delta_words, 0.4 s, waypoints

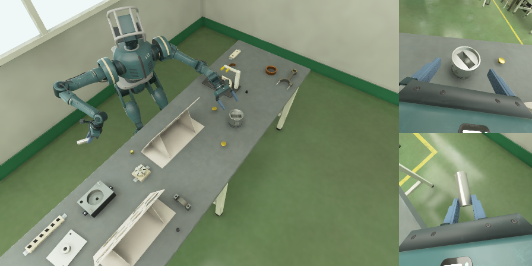R -728 1345 933, -58 78 -23, -36 0 93, 28. L 192 1270 1163, 54 54 -64, -76 0 -65, 110. Base. Camera 1409, -1 81 59, 100 1 0

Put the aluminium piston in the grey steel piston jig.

R up 1 tipaway 0 close 9 L right 31 down 52 near 44 ccw 3 B500500500
